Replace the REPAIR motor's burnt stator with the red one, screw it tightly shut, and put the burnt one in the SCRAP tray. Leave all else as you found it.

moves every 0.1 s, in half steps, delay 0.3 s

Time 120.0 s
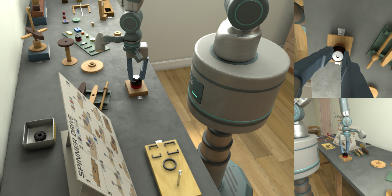C540 R487662477500600500400500490027e512506474

R502498508501546497500
R503500505502536499500
R502500503502520499500
R503498501500508500500
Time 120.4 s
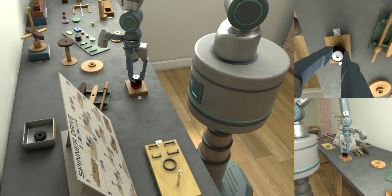C540 R487662478500600499402500518028e512506475

hold
hold
R501498502500512500500
R502498503500524500500
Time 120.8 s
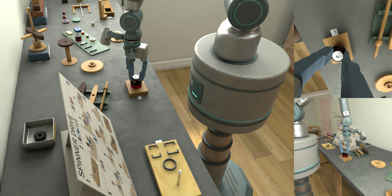C540 R488662478500600500404500529027e512506475

R503498505500540500500
R504498507500550500500
R505498504502546499500
R505498504501534497500
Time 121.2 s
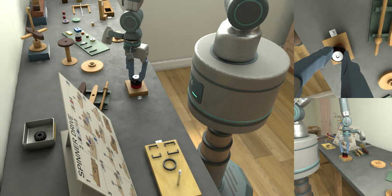C540 R488662479499600500408500539027e512506476

R503498501499518498500
R501498502500508500500
hold
hold
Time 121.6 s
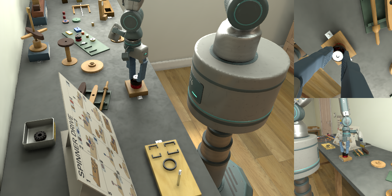C540 R488662479500600500422500562027e512506476

hold
R501498502500502500516
hold
hold
hold
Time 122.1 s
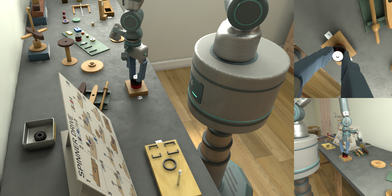C540 R488662479500600500423500564027e512506476

hold
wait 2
R502488499
R498474501500498500527
R499444503
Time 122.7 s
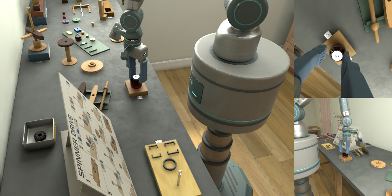C540 R488662480500600500423500564043e512506476

R501418502500500500500
R502398499
R501398497
R501420497
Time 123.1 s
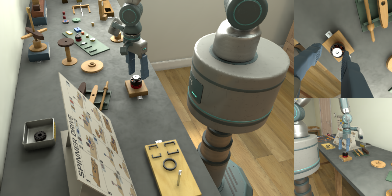C540 R487655480500600500423500564066e516502476

R502446499
R500474500
R500490500
hold
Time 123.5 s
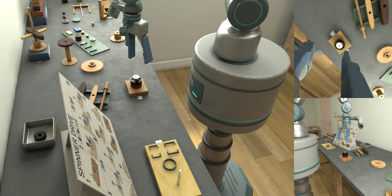C540 R488637480500600500423500564070e533490474

hold
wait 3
R504498500
hold
hold
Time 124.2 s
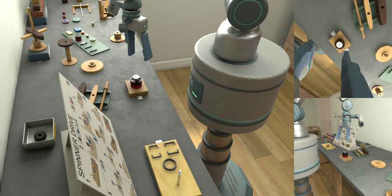C540 R487635480500600500423500564070e536489473

hold
hold
hold
hold
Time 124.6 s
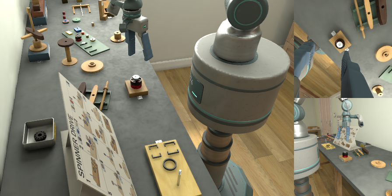C540 R488635480500600500423500564070e536489473

hold
hold
hold
hold
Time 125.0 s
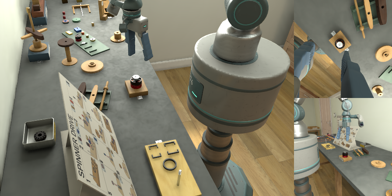C540 R488635480500600500423500564070e536489473

hold
hold
hold
hold
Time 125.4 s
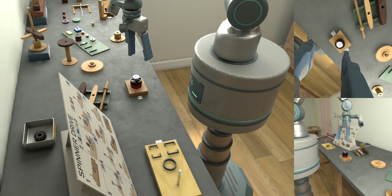C540 R488635480500600500423500564070e536489473

done
